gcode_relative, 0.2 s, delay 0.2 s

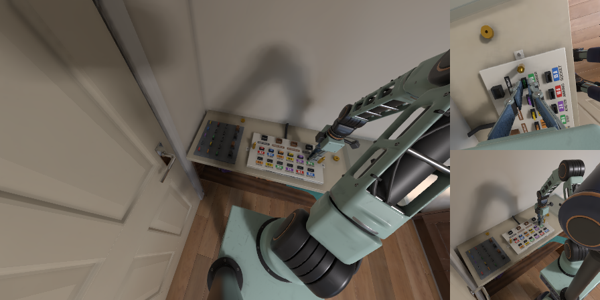R 469 -159 54, 0 0 -100, -100 -2 0, 14. Base. Camera -13 155 702, 52 15 -84, 28 -96 0

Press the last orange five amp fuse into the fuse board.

G91 G1 X-1.3 Y4.3 Z13.4 A0.0 B-0.1 C-0.4 S14.0
